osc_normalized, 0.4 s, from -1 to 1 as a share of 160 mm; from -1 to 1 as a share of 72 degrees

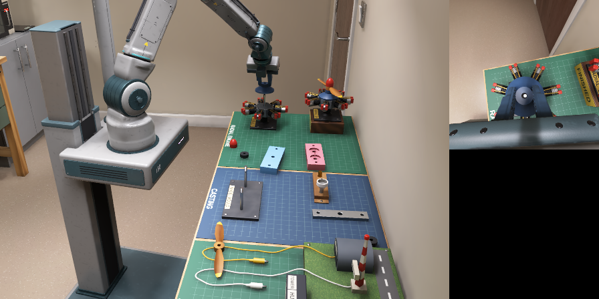R 402 428 973, -1 52 -86, 100 2 0, 26. Base. Camera 692 -1147 1530, -24 85 -47, 96 27 -1

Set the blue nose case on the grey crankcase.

[0.001, 0.002, -0.044, 0.000, 0.000, 0.000, 1.00, 0.000, 0.000, 0.000]
